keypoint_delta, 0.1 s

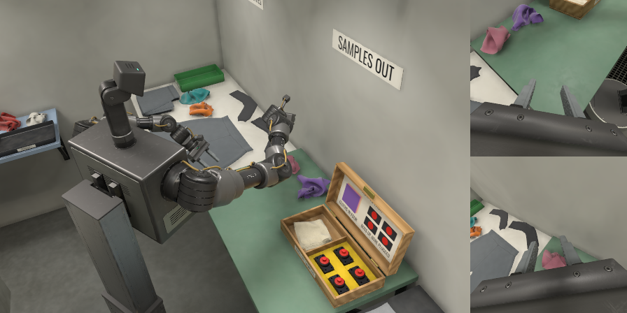R 136 1057 1608, 34 57 75, 91 0 -41, 44. L -223 1248 1560, 67 69 -29, -58 24 -78, 50. Base. Camera 1376, -6 61 79, 100 9 0

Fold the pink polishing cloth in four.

R500508500500500501500501501 L500500501500499499500499499 B500500500
